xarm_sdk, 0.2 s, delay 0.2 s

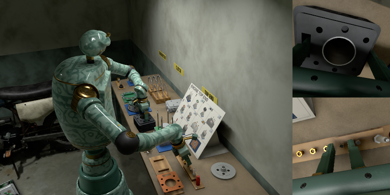R 536 -247 60, 36 10 -93, 28 -96 0, 26. L 304 198 64, -1 -1 -100, -35 94 0, 106. Base. Camera 380 -1330 976, -3 89 -45, 100 0 -6
right.set_servo_cartesian([536.1, -247.1, 59.8, 179.7, -21.7, 16.2])
right.set_gripper_position(204)
left.set_servo_cartesian([304.0, 198.1, 64.2, -179.8, -0.4, -159.6])
left.set_gripper_position(815)
base.move(0.0, 0.0, 0.0)

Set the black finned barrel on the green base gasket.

right.set_servo_cartesian([536.0, -247.1, 59.8, 179.7, -21.7, 16.2])
left.set_servo_cartesian([304.4, 197.7, 78.7, -179.9, -0.4, -159.8])
left.set_gripper_position(740)
